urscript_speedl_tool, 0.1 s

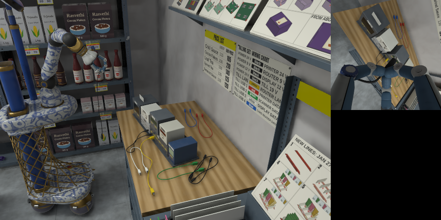R -367 498 1471, 60 77 22, 66 -32 -68, 0, tips 0 -9 134, 5 3 132, -8 6 134. Base. Camera 1790, -1 46 89, 100 2 0

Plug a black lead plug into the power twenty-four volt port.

speedl(in_tool([-0.138, -0.058, 0.183, 0.20, -0.02, -0.21]), a=5)
rq_move(255)
set_thumb([0.000, 0.000, 0.000])
set_index([0.000, 0.000, 0.000])
set_middle([0.000, 0.000, 0.000])
set_base([0.000, 0.000, 0.00])
